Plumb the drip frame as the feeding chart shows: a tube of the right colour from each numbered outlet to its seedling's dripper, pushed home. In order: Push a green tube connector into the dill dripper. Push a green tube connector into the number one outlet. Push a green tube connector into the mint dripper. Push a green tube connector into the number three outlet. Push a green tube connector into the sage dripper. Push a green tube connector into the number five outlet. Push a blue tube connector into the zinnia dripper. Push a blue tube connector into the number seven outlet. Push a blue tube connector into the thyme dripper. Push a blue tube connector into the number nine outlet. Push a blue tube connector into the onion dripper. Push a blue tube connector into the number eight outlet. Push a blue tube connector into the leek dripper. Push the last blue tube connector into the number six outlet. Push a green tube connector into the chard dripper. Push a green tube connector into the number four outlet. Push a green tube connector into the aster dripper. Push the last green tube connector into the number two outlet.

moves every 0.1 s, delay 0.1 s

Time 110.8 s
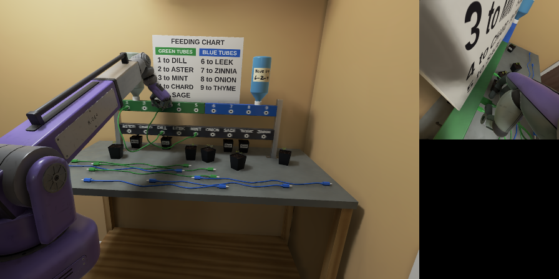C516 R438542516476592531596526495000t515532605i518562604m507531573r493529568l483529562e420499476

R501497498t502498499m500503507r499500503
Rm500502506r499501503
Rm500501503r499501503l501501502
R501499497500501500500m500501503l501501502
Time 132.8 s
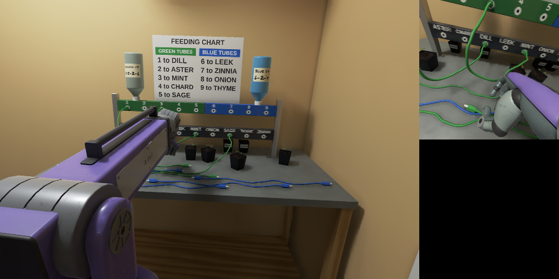C516 R445586466457590505529508595009t518528604i518567605m506536587r492531578l482532570e459542411

hold
hold
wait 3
R502499499
hold
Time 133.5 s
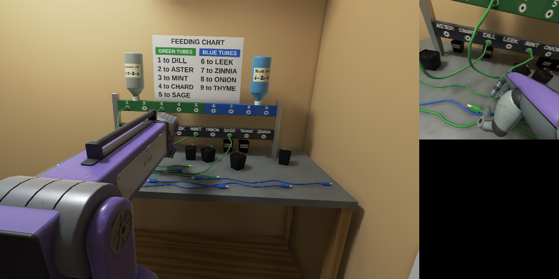C516 R443588467456590506528507596009t518528604i518567605m506536587r492531578l482532570e458544411

hold
hold
R497506500500499500500
R493515501
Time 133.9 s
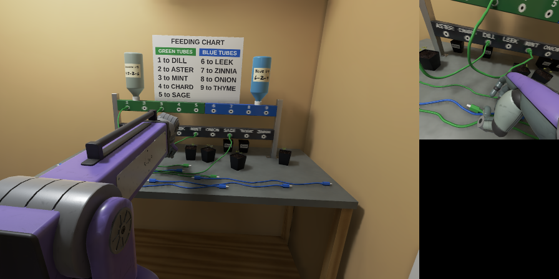C516 R443588467456590506528507596009t518528604i518567605m506536587r492531578l482532570e458544411

R489523502500499500500
R486528501
R488524500
R494515500
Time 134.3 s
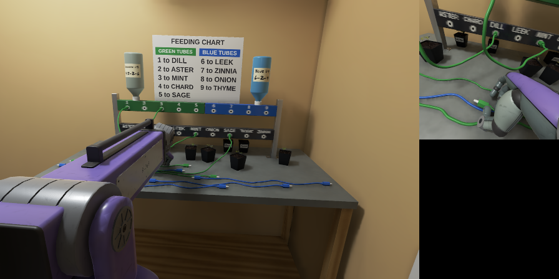C516 R438599467456590506527507596009t518528604i518567605m506536587r492531578l482532570e455551412

R498508500
R499504499
R500502499
hold
